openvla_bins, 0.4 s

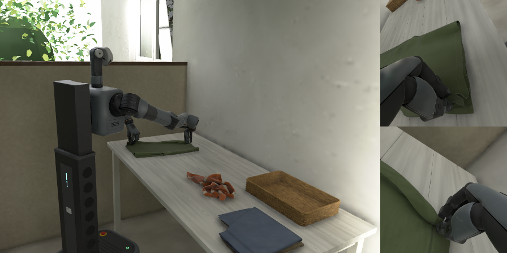R -22 113 2293, -5 95 30, -17 -30 94, 0, tips 17 42 123, 25 58 124, 6 57 125, -13 51 121. L -421 117 2208, -14 93 33, -78 -31 54, 0, tips 15 -34 123, 24 -48 124, 6 -48 125, -13 -48 121. Base. Camera 1548, 4 -96 -27

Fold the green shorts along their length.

127 129 128 130 128 128 0 128 128 128 128 128 128 128 128 128 128 128 128 128 131 128 129 129 129 0 128 128 128 128 128 128 128 128 128 128 128 128 128 128 128
